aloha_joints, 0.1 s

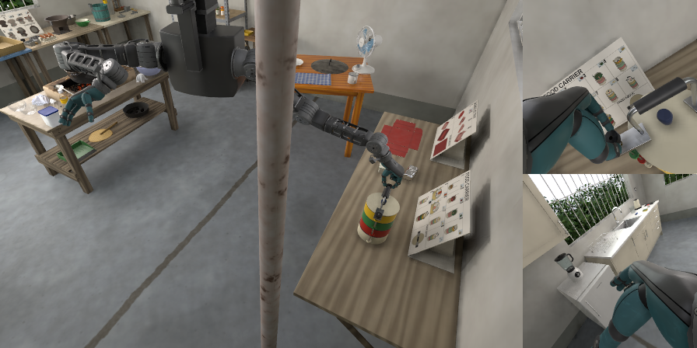R joints 98 69 -90 140 -141 103 -11, 503 -286 648, 81 17 -55, 13 -98 -12, 96, tips 15 -12 123, 21 106 124, 4 106 125, -13 107 122. L joints -20 37 65 60 25 -50 14, 119 900 250, 1 1 -100, -18 -98 -1, 12, tips 15 -27 124, 15 -63 126, 7 -45 63, -10 -43 56. Torso joints 604. Base. Camera 1248 593 1219, -72 -19 -66, -25 97 -1
[-0.351, 0.652, 1.136, 1.048, 0.440, -0.878, 0.252, 0.12, 0.015, -0.027, 0.124, 0.015, -0.063, 0.126, 0.007, -0.045, 0.063, -0.010, -0.043, 0.056, 1.710, 1.205, -1.574, 2.451, -2.463, 1.795, -0.192, 1.00, 0.015, -0.012, 0.123, 0.021, 0.106, 0.124, 0.004, 0.106, 0.125, -0.013, 0.107, 0.122, 0.604, 0.000, 0.000, 0.000]

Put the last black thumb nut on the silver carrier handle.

[-0.345, 0.651, 1.131, 1.034, 0.439, -0.863, 0.249, 0.00, 0.016, -0.036, 0.123, 0.017, -0.055, 0.123, 0.007, -0.045, 0.063, -0.010, -0.043, 0.056, 1.710, 1.205, -1.574, 2.451, -2.463, 1.795, -0.192, 1.00, 0.015, -0.012, 0.123, 0.021, 0.106, 0.124, 0.004, 0.106, 0.125, -0.013, 0.107, 0.122, 0.604, 0.000, 0.000, 0.000]
